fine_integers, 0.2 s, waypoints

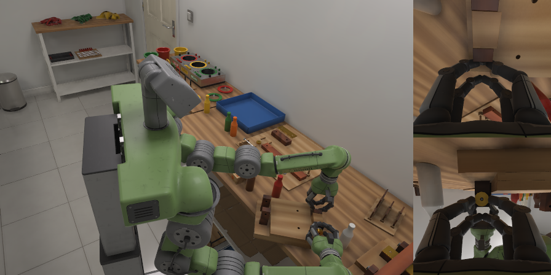R 576 -165 82, 46 82 -34, -88 48 -1, 20, tips 18 -18 146, 18 18 146, -18 6 144, -18 -6 144. L 633 -57 69, -1 0 -100, -89 46 1, 6, tips 18 12 145, 18 -10 144, -18 -4 146, -18 5 145. Base. Camera -41 -665 961, 25 76 -59, 96 -29 4
57608,-16514,8221,-10157,17005,6957,2043,1788,-1842,14590,1842,1801,14571,-1842,579,14420,-1842,-579,14420,63343,-5687,6876,16212,-26814,-142,616,1844,1182,14480,1842,-1033,14415,-1842,-388,14588,-1842,458,14548,0,0,0

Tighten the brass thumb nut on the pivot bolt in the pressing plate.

58342,-16828,7947,-7751,19022,10918,529,1802,-1131,14341,1842,657,14228,-1842,-108,14157,-1842,105,14159,63363,-5698,6913,16205,-26809,-146,0,1845,-2703,11640,1842,4083,9306,-1842,4806,8803,-1842,-4735,8961,-4,9,-1
